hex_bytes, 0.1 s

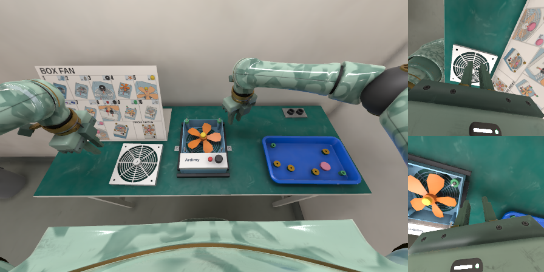R 123 461 365, 0 100 1, 88 0 47, 28. L -347 422 217, 1 100 -1, -1 1 100, 16. Base. Camera 564, 0 85 53, 100 0 0

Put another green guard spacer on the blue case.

7168E18417FD8088B6BF8800800800800800800DBC800800800
